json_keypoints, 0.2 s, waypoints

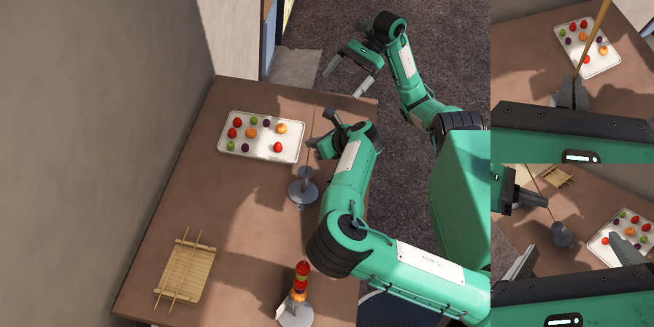R 349 -455 298, 62 52 -59, 64 -77 -1, 110. L 440 -284 229, 52 -57 -64, -74 -67 0, 2. Base. Camera 608 678 1228, 1 -66 -75, -100 -2 0
{"right": {"points": [274.2, -517.0, 369.0, 307.2, -404.9, 298.4, 390.0, -505.1, 297.8]}, "left": {"points": [377.9, -216.3, 306.3, 431.7, -291.8, 229.3, 447.7, -277.2, 229.2]}, "base": [0.0, 0.0, 0.000]}

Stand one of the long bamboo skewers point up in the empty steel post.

{"right": {"points": [275.0, -517.7, 368.1, 308.0, -405.6, 297.5, 390.8, -505.9, 296.9]}, "left": {"points": [378.0, -216.6, 301.3, 432.2, -291.5, 224.2, 447.4, -277.8, 224.2]}, "base": [-0.4, 0.6, 0.000]}
